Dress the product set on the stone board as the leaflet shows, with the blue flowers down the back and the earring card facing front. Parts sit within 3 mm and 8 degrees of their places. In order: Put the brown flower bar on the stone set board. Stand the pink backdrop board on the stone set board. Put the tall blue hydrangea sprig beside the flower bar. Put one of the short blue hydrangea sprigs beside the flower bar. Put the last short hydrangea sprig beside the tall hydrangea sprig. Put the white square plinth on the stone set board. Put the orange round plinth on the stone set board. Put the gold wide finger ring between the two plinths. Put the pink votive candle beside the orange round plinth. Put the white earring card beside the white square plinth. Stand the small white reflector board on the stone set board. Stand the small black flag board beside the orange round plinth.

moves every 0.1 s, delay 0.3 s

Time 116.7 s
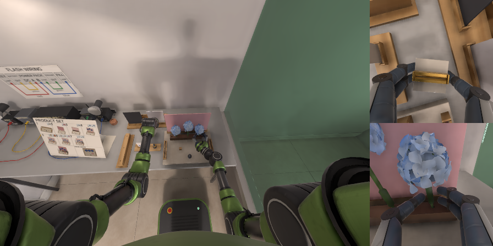C554 R529700372495519598600500505023t500479645i512519647m488519647e556658238 L437705383471595510533500594050t500533645i512466646m488466647e446651274

R521489477495499500500 L530482459501523501500
R527487481494499500500 L532483455500525502500
R528488487494499500500 L533485454500526502500
R525489493494499500500 L534487456499526502500
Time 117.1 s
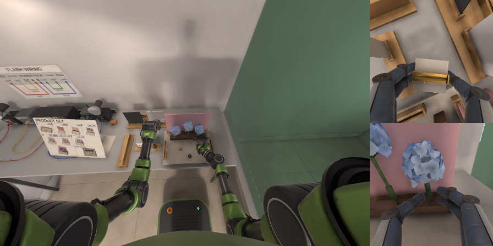C554 R532699366494522597600500506023t500479645i512519647m488519647e556657231 L444701375472595517549499587050t500533645i512466646m488466647e446655264

R519493496495499500500 L534490460499525501500
R511495498 L536493464499525501500
L539496469499525500500
L542498474499526500500
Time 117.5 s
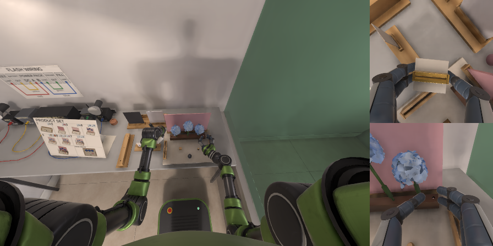C554 R540695363493528596600500507023t500479645i512519647m488519647e553657228 L454697362475594524571501570050t500533645i512466646m488466647e446657251

L545501479499526499500t500482496m500518496
L547504484499526499500
L549506488499525499500
L549508491499525499500
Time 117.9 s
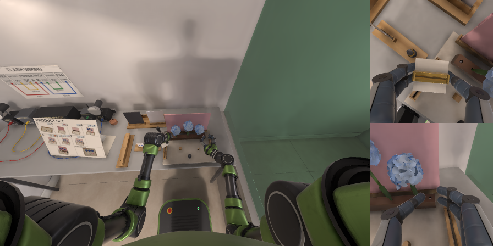C554 R541695363492529595600501508023t500479645i512519647m488519647e553657228 L467696353482594529588502548050t500533645i512466646m488466647e446658245

L548509493499524500500
L543510495499521500500
L536509496498517500500
L526507498498513500500
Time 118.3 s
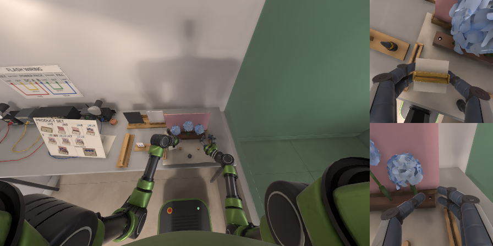C554 R541695363493529595600501508023t500479645i512519647m488519647e553657228 L482699350490594532597502523050t500533645i512466646m488466647e447658246

L517504498499509500500
hold
hold
L501499499
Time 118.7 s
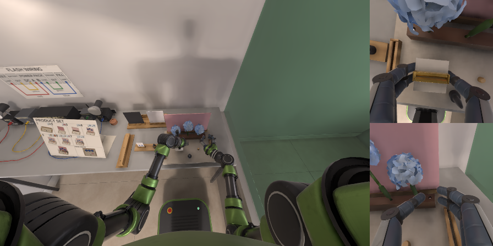C554 R541695363493529595600501508023t500479645i512519647m488519647e553657228 L492702350495595531600503507050t500533645i512466646m488466647e448658250

hold
hold
hold
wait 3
L499499499
